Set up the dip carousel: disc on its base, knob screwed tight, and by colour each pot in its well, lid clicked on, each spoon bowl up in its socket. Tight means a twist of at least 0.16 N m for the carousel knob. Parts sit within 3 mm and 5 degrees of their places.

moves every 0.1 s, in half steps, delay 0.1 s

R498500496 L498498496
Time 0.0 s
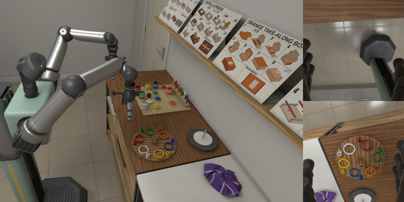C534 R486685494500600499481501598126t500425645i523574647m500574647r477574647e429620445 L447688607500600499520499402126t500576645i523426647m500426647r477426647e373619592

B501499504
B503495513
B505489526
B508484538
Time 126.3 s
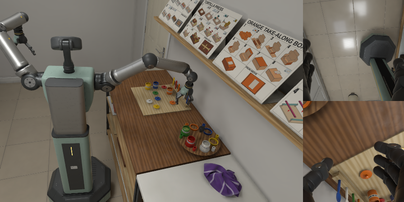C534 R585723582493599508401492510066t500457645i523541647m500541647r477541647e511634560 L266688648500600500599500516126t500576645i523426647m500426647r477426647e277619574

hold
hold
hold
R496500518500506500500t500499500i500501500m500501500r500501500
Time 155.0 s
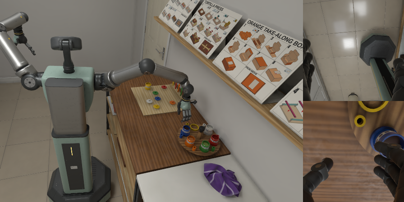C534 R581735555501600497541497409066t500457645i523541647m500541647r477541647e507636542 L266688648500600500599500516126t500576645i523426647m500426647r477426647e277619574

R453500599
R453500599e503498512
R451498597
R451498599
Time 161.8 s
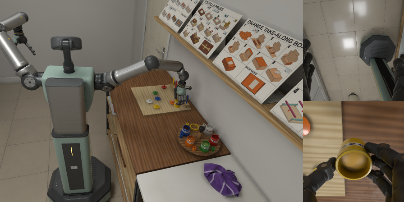C534 R581734595500600499541499409048t500467645i523525646m500533647r477521646e515639560 L266688648501600500599499516126t500576645i523426647m500426647r477426647e277619574

R562498406
R561498404
R560500406
R558502408
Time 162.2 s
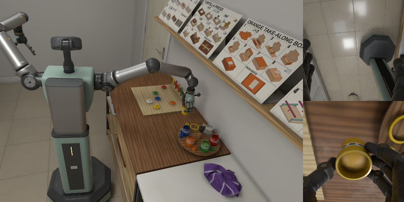C534 R595734574500600499541499409048t500467645i523525646m500533647r477521646e518644561 L266688648501600500599499516126t500576645i523426647m500426647r477426647e277619574

R556510410
R553520417e528564501
R537528440e520552496
R521530466
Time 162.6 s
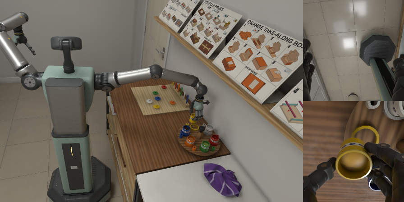C534 R607736555500600499541499409048t500467645i523525646m500533647r477521646e524656562 L266688648501600500599499516126t500576645i523426647m500426647r477426647e277619574

R507518485
R499504494
hold
hold
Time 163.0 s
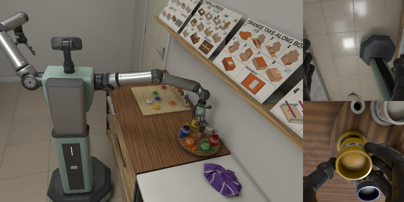C534 R610741551500600499541499409048t500467645i523525646m500533647r477521646e526661561 L266688648500600500599499516126t500576645i523426647m500426647r477426647e277619574

R500498498
R500502500
R498506502
R496508502
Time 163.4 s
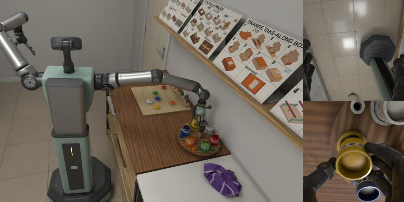C534 R610741551500600498541499409048t500467645i523525646m500533647r477521646e526662562 L266688648500600500599500516126t500576645i523426647m500426647r477426647e277619574

R496508500500500498500
R498508498
R498508496
R498508498
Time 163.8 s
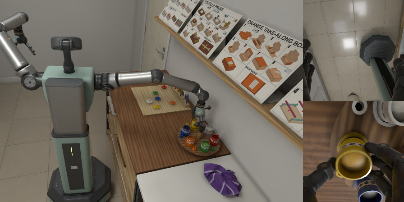C534 R610744552501600498541498409048t500467645i523525646m500533647r477521646e526662561 L266688648500600500599500516126t500576645i523426647m500426647r477426647e277619574

R498508498
R498508498
R498508496
R498506496
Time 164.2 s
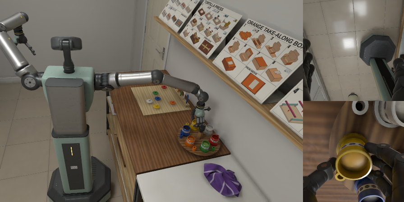C534 R610746552501600498541498409048t500467645i523525646m500533647r477521646e526663561 L266688648500600500599500516126t500576645i523426647m500426647r477426647e277619574

R498502498
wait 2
Rt500509498i500495499m500495499r500495499
Rt500501500i500499500m500499500r500499500
Rt500499500i500501500m500501500r500501500
R498496498
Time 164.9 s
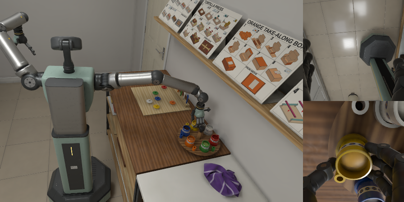C534 R610747551501600498541498409050t500466645i523526647m500534647r477522647e526663561 L266688648500600500599499516126t500576645i523426647m500426647r477426647e277619574

R498492498t500499500i500501500m500501500r500501500
R498484498i500501500m500501500r500501500
R498462498t500496500i500505500m500504500r500505500
R496444498t500492500i500512500m500508500r500513500
R489450507t500491500i500512500m500508500r500516500
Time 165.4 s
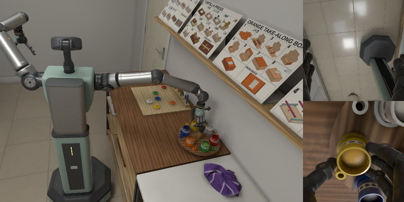C534 R610744552501600498541498409054t500464645i523529647m500536647r477524647e526661561 L266688648500600500599500516126t500576645i523426647m500426647r477426647e277619574

R474466519t500495500m500505500
R453480538m500501500
R437484554498500500500t500502500i500498500m500498500r500497500
R426488565t500506500i500493500m500494500r500492500
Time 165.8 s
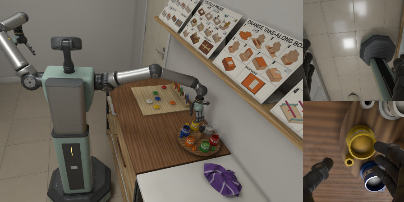C534 R605736556501600498540498409067t500457645i523540647m500543647r477539647e521650561 L266688648500600500599500516126t500576645i523426647m500426647r477426647e277619574

R420490568t500509500i500490500m500491500r500489500
R420496568t500511500i500489500m500490500r500488500e468456479
R422498567498500500500t500512500i500488500m500489500r500489500e472466480
R422498567t500512500i500495500m500489500r500494500
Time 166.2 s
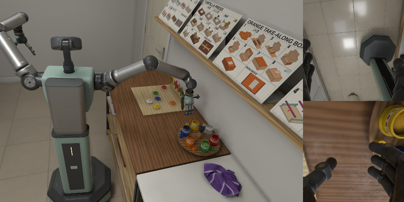C534 R588734571501600497540496409052t500465645i523531647m500534647r477529647e513637557 L266688648500600500599500516126t500576645i523426647m500426647r477426647e277619574

R420498568t500505500i500495500m500494500r500496500
R420498568t500505500i500497500m500494500
R420498570500500502500t500502499m500499499r500497499
R420500568498500502500t500508498i500496499m500496499r500496499
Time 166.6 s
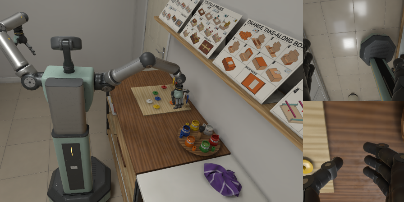C534 R571734587502600496541495409033t500474645i523523647m500525647r477522647e507631554 L266688648500600500599500516126t500576645i523426647m500426647r477426647e277619574

R422502567t500501500i500499500m500499500r500499500
R422506567500500500500t500504499i500497499m500497499r500498499
R424516567500500500500t500499501i500501500m500499500r500502500e516518503
R431530559e532538503
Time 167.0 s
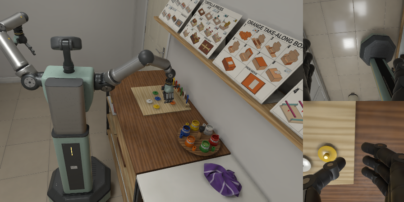C534 R554735602502600494541494409026t500478644i523521646m500522646r477520646e505628556 L266688648500600500599500516126t500576645i523426647m500426647r477426647e277619574

R440544550t500498501m500500501e534538515
R463546532500500500500e526528520
R481542514
R494524503
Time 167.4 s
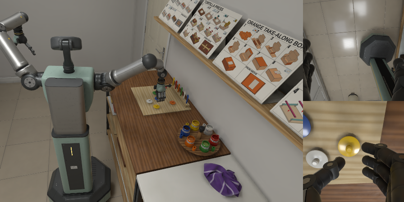C534 R542744613502600493541493409027t500477645i523521646m500522647r477521646e512635558 L266688648500600500599500516126t500576645i523426647m500426647r477426647e277619574

hold
hold
hold
R494512499
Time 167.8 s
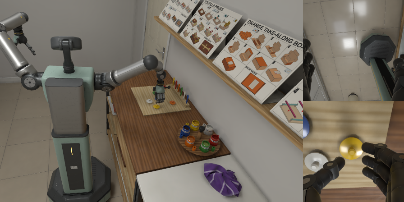C534 R541747614502600494541493409027t500477645i523522646m500521647r477521646e513637558 L266688648500600500599499516126t500576645i523426647m500426647r477426647e277619574

R492526497t500502500i500499500m500498500r500499500
R492538497t500505500i500496500m500495500r500496500
R496544498m500495500
R498538498498500500500t500505500i500496500m500495500r500496500
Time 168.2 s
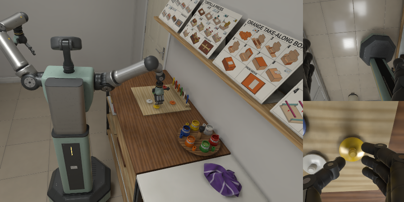C534 R540752614502600493541493409023t500479645i523520646m500520647r477520646e515639559 L266688648501600500599499516126t500576645i523426647m500426647r477426647e277619574

R498524498t500505500i500496500m500495500r500496500
Rt500505500i500496500m500495500r500496500
Rt500505500i500496500m500500499r500496500
R500502496t500500499i500496500m500500499r500496500
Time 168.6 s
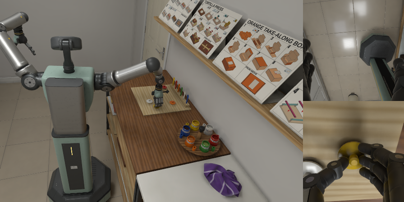C534 R540758614502600493541493409014t500484645i523516646m500516647r477515646e517642561 L266688648500600500599499516126t500576645i523426647m500426647r477426647e277619574

R500502496t500500499i500496500r500496500
Rt500499500i500496500r500496500
Ri500496500r500496500
Ri500495500r500496500
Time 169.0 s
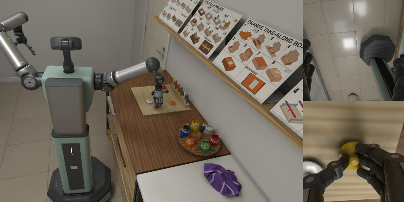C534 R540758614502600493541493409015t500484644i523511646m500517647r477511646e517642561 L266688648501600500599499516126t500576645i523426647m500426647r477426647e277619574

Ri500495500r500495500
Ri500498500r500498500
Rt500503499i500500499m500498499r500500499
Rt500507498i500499499m500496499r500499499
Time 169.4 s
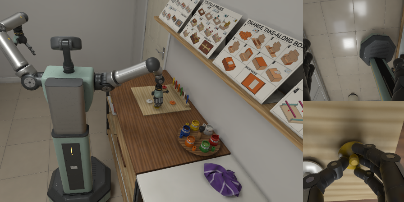C534 R540758614502600493541493409014t500485644i523506646m500517647r477506646e517642561 L266688648501600500599499516126t500576645i523426647m500426647r477426647e277619574

Rt500509496i500498498m500494498r500498498
R500496496t500508497
R502480496i500498499m500493498r500498499
R507460491m500492498
R526444474
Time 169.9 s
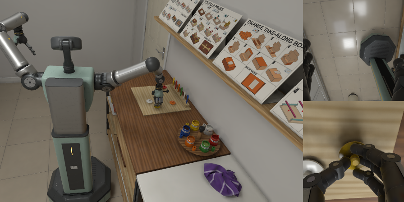C534 R540756614502600493541493409012t500487644i523504644m500517647r477504644e516641561 L266688648500600500599500516126t500576645i523426647m500426647r477426647e277619574

R546436458
R561442442
R570454435
R576466433
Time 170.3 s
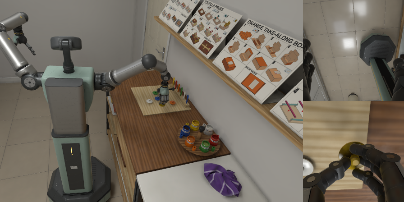C534 R551744604502600493541493409012t500487644i523504644m500517647r477504644e511635556 L266688648501600500599499516126t500576645i523426647m500426647r477426647e277619574

R578472431
R578476429
R578480427e506508499
R578484427
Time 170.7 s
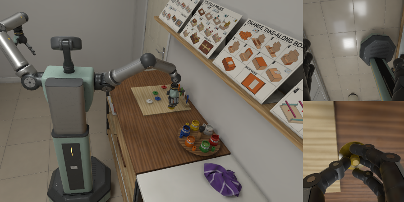C534 R568738589501600493541493409012t500487644i523504644m500517647r477504644e509633554 L266688648501600500599499516126t500576645i523426647m500426647r477426647e277619574

R580488428
R580488428
R578490429
R578490429
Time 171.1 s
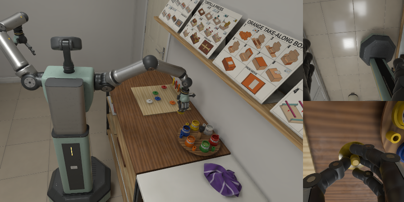C534 R586736573501600493541493409012t500487644i523504644m500517647r477504644e512637557 L266688648501600500599499516126t500576645i523426647m500426647r477426647e277619574

R578490427
R576490429
R572490433
R557492446
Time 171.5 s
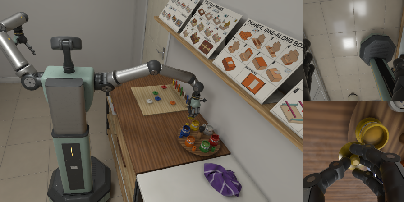C534 R603734558501600493541493409012t500487644i523504644m500517647r477504644e520647563 L266688648501600500599499516126t500576645i523426647m500426647r477426647e277619574

R539494462t500505498m500491496
R518494480
hold
R498496496498500498500
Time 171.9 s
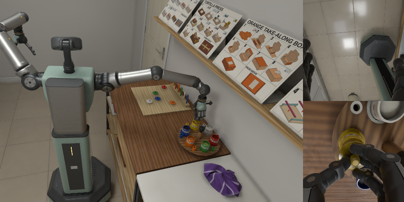C534 R610733552501600493541493409012t500487644i523504644m500517646r477504644e525658565 L266687648500600500599500516126t500576645i523426647m500426647r477426647e277619574

hold
hold
R500512500500500502500
R500524502498500504500
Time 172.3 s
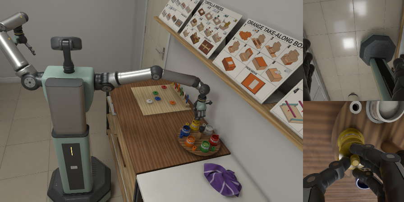C534 R610733552502600492541492409012t500487644i523504644m500517646r477504644e525657565 L266688648501600500599499516126t500576645i523426647m500426647r477426647e277619574

R500522502
R498516500
R498512496
R496510496
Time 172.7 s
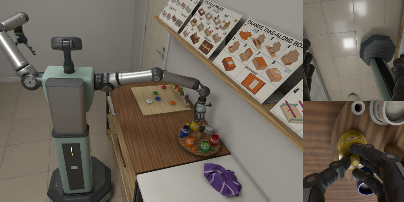C534 R611738552500600491541492409012t500487644i523504644m500517646r477504644e526661566 L266688648500600500599500516126t500576645i523426647m500426647r477426647e277619574

R498510498
R498512498
R500514498
R500516498
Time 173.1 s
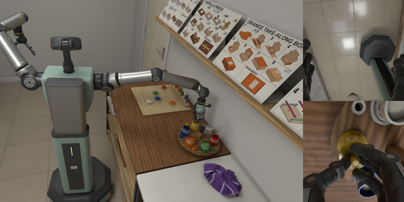C534 R610740552500600492541492409012t500487643i523504644m500517646r477504644e526662566 L266688648501600500599499516126t500576645i523426647m500426647r477426647e277619574

hold
hold
R500508498t500504499m500490497
R500500498
R500494498
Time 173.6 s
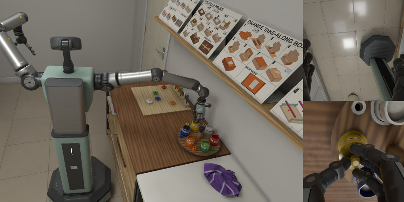C534 R610740552500600492541492409012t500487643i523504644m500517646r477504644e526662566 L266688648501600500599499516126t500576645i523426647m500426647r477426647e277619574

R498488498
R498488498
hold
hold
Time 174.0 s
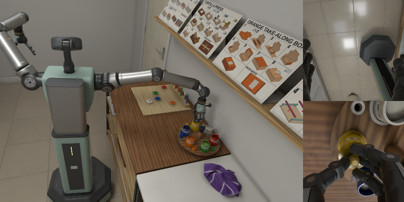C534 R611739552500600491541492409012t500486644i523504644m500516646r477504644e526661566 L266687648500600500599500516126t500576645i523426647m500426647r477426647e277619574

hold
hold
hold
R498500496
R498504496t500504499m500494498
